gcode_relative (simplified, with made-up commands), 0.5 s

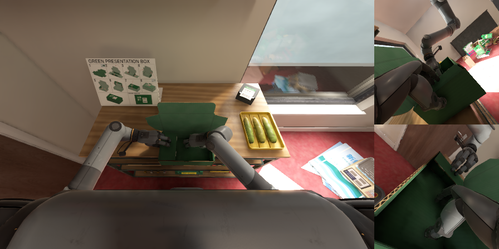R 390 -44 820, 18 1 -98, 9 100 2, 73, tips 17 2 123, 28 91 125, 6 91 124, -13 40 67. L 374 125 877, 5 -52 -85, 3 85 -52, 46, tips 17 -14 123, 26 -76 125, 6 -77 124, -13 -41 62. Base. Head 0 58. Camera 115 1 1491, 53 0 -85, 0 -100 0

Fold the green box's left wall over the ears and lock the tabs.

T1 G91 G1 X0.0 Y0.0 Z0.0 A0.0 B0.0 C0.0 S57.8
T2 G91 G1 X-0.6 Y0.0 Z-18.8 A19.5 B-6.1 C1.3 S39.0
T2 M100 (thumb) 0.3 -1.3 0.0
T2 M100 (index) -0.1 1.3 0.0
T2 M100 (middle) 0.0 1.4 0.0
